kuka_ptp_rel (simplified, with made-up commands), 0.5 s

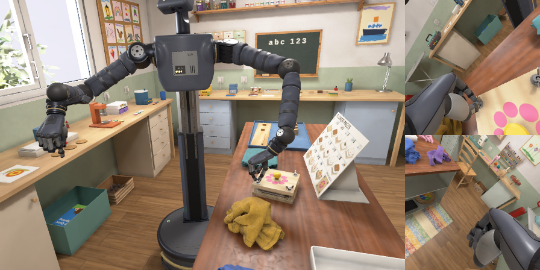R joints 27 57 -17 91 53 -67 11, 579 -446 293, 0 0 -100, 100 0 0, 0, tips 21 44 80, 17 48 125, 6 43 74, -10 40 66, -22 39 60. L joints 72 47 -125 71 -29 43 50, 467 276 75, 16 -5 -99, 33 94 1, 0, tips 17 -39 123, 16 -56 124, 7 -44 69, -10 -41 61, -21 -40 56. Torso joints 884. Base. Camera 1413 5 629, -94 4 -34, 6 100 -5

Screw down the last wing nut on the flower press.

R: PTP_REL {A1 0.17, A2 -0.10, A3 -0.07, A4 -0.32, A5 0.06, A6 0.02, A7 -0.21}
L: PTP_REL {A1 5.97, A2 7.04, A3 -8.92, A4 25.71, A5 22.51, A6 -55.05, A7 28.61}
L: GRIP(4.4)
L: SET_thumb({thumb_x 0.3, thumb_y 2.3, thumb_z 0.6})
L: SET_index({index_x 0.4, index_y -0.9, index_z 0.7})
L: SET_middle({middle_x -0.5, middle_y -0.4, middle_z 3.5})
L: SET_ring({ring_x 0.0, ring_y 0.4, ring_z 3.3})
L: SET_little({little_x -0.5, little_y 0.0, little_z 2.1})
